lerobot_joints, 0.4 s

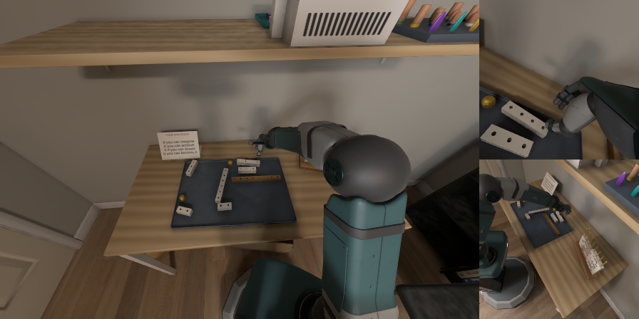R joints -34 28 101 12 19, 559 365 859, -5 20 -98, 95 32 1, 33, tips 15 23 124, 23 71 125, 6 70 125. Torso joints 487. Base. Head 26 49. Camera 11 207 1437, 60 28 -75, 43 -90 0
{"j1.pos": -33.8, "j2.pos": 27.9, "j3.pos": 101.2, "j4.pos": 11.6, "j5.pos": 19.1, "grip.pos": 34, "thumb_x.pos": 15.3, "thumb_y.pos": 22.6, "thumb_z.pos": 124.2, "index_x.pos": 23.5, "index_y.pos": 70.6, "index_z.pos": 125.1, "middle_x.pos": 6.5, "middle_y.pos": 70.4, "middle_z.pos": 125.3, "t1.pos": 487.4, "forward.pos": 0.0, "left.pos": 0.0, "turn_left.pos": 0.0, "pan.pos": 25.5, "tilt.pos": 48.6}

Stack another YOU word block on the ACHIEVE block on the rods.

{"j1.pos": -37.1, "j2.pos": 31.9, "j3.pos": 101.7, "j4.pos": 7.1, "j5.pos": 23.0, "grip.pos": 35, "thumb_x.pos": 15.5, "thumb_y.pos": 21.6, "thumb_z.pos": 124.3, "index_x.pos": 23.4, "index_y.pos": 70.5, "index_z.pos": 125.1, "middle_x.pos": 6.5, "middle_y.pos": 70.3, "middle_z.pos": 125.3, "t1.pos": 487.4, "forward.pos": 0.1, "left.pos": 0.0, "turn_left.pos": 0.0, "pan.pos": 25.5, "tilt.pos": 48.6}
